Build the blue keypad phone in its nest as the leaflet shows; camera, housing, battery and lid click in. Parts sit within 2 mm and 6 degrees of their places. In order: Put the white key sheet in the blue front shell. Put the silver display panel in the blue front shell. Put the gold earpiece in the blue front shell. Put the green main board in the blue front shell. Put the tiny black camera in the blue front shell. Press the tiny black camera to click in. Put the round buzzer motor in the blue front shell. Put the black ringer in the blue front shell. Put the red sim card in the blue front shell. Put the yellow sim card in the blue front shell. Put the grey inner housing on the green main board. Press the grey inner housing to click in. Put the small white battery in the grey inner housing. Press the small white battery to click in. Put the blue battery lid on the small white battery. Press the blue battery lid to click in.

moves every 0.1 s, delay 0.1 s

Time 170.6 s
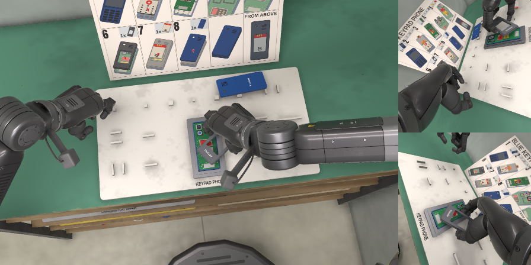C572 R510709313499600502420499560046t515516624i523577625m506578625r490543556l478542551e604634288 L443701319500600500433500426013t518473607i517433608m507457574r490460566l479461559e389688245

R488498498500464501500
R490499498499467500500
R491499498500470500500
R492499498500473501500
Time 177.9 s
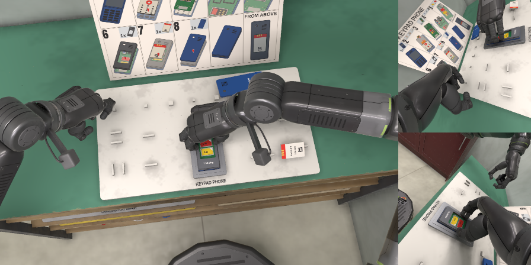C572 R501711312498600501401499487031t515523624i524570625m507569624r490540566l479539560e600653298 L443701319500600500433500426013t518473607i517433608m507457574r490460566l479461559e389688245

Rt500501500m500502502
Rt500502500
hold
R502508499
R502510499m500503502
R502511499
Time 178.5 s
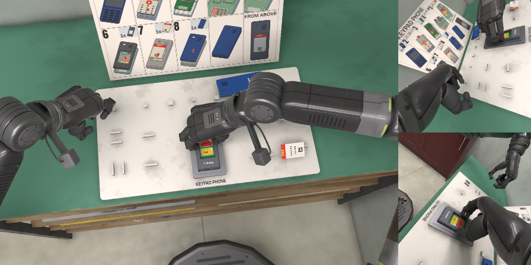C572 R501711312498600501401499487031t515523624i524570625m507569624r490540566l479539560e600653298 L443701319500600500433500426013t518473607i517433608m507457574r490460566l479461559e389688245

R502511499m500503503
R502512499
Rm499504503
Rt500503499
hold
Rm500505503
